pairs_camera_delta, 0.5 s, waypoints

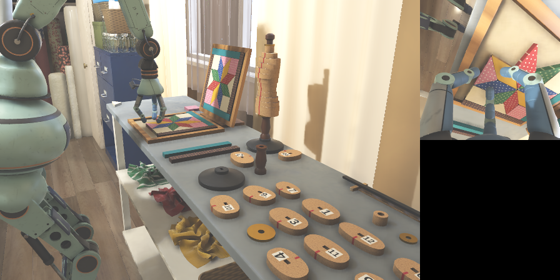R -213 -81 1286, 1 95 33, 90 -15 42, 43, tips 0 -30 146, 25 15 147, -26 15 146. Base. Camera 394, -1 -94 -33

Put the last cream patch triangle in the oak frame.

position x=-104 y=-71 z=+156 rotation rx=-0.2 ry=+1.4 rz=+0.5 grip=-1 thumb thumb_x=+0 thumb_y=+0 thumb_z=+0 index index_x=-1 index_y=+0 index_z=+0 middle middle_x=+1 middle_y=-1 middle_z=+0 | base forward=+0 left=+0 turn_left=+0.0
